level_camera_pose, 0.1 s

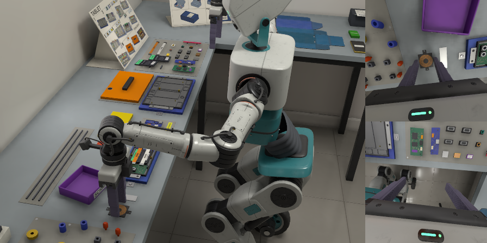R 162 762 1887, 0 100 0, 26 0 96, 128. L -170 884 934, 1 100 0, 20 0 98, 49. Base. Camera 1726, 1 54 84, 100 -2 0
R541690722500600500526500596128 L458721484501600500520500598049 B500500500

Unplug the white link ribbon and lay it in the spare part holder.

R541691722 L458719484501600500520500598017
